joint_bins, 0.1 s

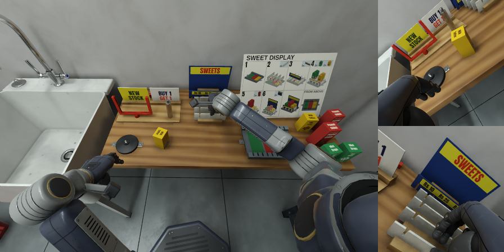R joints 44 53 -78 93 17 -72 53, 595 -197 83, 16 -3 -99, 97 -17 16, 12, tips 15 33 124, 24 61 126, 6 60 126, -10 40 67, -21 40 59. L joints -94 23 113 142 0 -101 -36, 332 199 102, 0 0 -100, -99 17 0, 96, tips 15 12 123, 21 -106 124, 4 -106 125, -13 -107 122, -28 -104 102. Torso joints 541. Base. Camera 107 -13 615, 61 -10 -78, -16 -99 0

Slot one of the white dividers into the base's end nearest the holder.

128 127 127 126 127 130 128 33 128 128 128 128 128 128 128 128 128 128 128 128 128 128 128 128 128 128 128 128 128 128 255 128 128 128 128 128 128 128 128 128 128 128 128 128 128 128 128 128 128 128
